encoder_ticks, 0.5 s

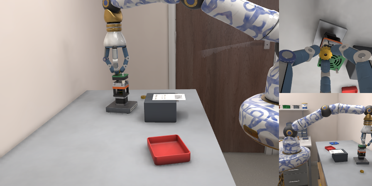R joints 21 56 -42 49 34 85 172, 541 -370 161, 0 1 -100, -72 69 1, 23, tips 0 -19 147, 17 10 147, -17 9 146. Torso joints 509. Base. Camera 699 593 322, -24 -94 -26, -97 26 -4
2287,2686,1566,2610,2437,3010,4001,23,0,-19,147,17,10,147,-17,9,146,509,0,0,2048

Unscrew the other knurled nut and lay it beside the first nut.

2301,2678,1604,2608,2405,3003,3789,4,0,-8,143,5,3,141,-5,3,141,509,0,0,2048
